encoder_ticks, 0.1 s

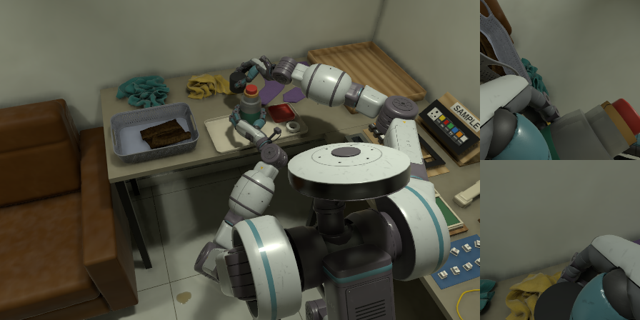R joints 124 33 -85 79 64 -37 91, 1018 -16 959, 22 73 -64, 96 -28 0, 65, tips 21 23 153, 30 107 155, 5 109 154. L joints 65 9 -41 110 -47 -70 143, 845 -19 920, 92 -40 0, -40 -92 -2, 79, tips 25 -10 154, 31 -109 155, 6 -109 154. Torso joints 276. Base. Camera -271 370 1890, 65 -20 -73, -28 -96 2
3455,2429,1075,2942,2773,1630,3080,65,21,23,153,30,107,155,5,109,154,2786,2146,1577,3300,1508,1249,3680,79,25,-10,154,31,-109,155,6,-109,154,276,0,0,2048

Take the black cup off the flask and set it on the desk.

3417,2415,1064,2903,2785,1683,3036,51,26,67,138,29,74,150,6,89,151,2783,2145,1578,3296,1514,1249,3684,64,26,-60,143,29,-76,151,6,-90,152,275,0,0,2048
